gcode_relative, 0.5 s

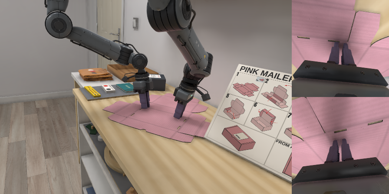R 449 0 17, -11 17 -98, -85 -53 0, 13. L 361 142 17, 11 -18 -98, 85 52 0, 13. Base. Camera -93 -693 402, 45 83 -34, 89 -46 6

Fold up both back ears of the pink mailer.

T1 G91 G1 X0.0 Y-11.7 Z23.8 A-0.6 B-2.5 C-1.5 S0.0
T2 G91 G1 X-4.6 Y0.6 Z-3.4 A0.1 B-0.2 C-0.1 S13.0
